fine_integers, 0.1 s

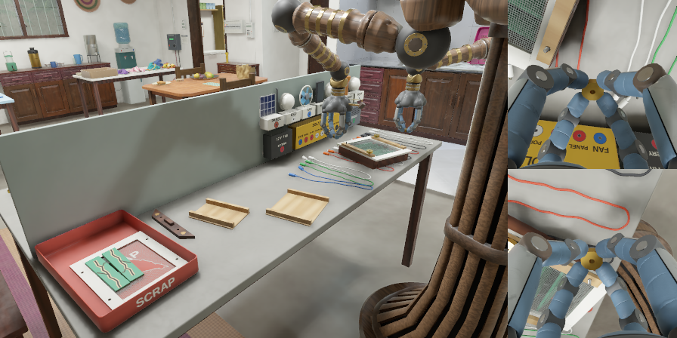R 546 -268 922, 0 0 -100, -99 15 0, 22, tips 0 -21 178, 20 -1 178, 0 20 178, -21 0 178. L 629 79 922, 0 0 -100, -98 22 0, 21, tips 0 21 178, 21 0 178, 0 -20 178, -21 1 178. Base. Camera -589 1009 1397, 85 -36 -39, -40 -91 -3
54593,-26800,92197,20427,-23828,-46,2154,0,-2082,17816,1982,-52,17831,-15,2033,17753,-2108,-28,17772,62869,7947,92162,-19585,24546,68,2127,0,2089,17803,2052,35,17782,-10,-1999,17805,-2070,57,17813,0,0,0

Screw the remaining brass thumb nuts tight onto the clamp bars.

53203,-24636,92198,24510,-19598,-60,661,0,-1722,17652,1255,-21,17502,-18,1427,17475,-1445,-23,17471,62991,6276,92286,-24002,20258,-41,649,0,1643,17590,1381,-13,17503,75,-1324,17433,-1561,108,17590,1,-1,1
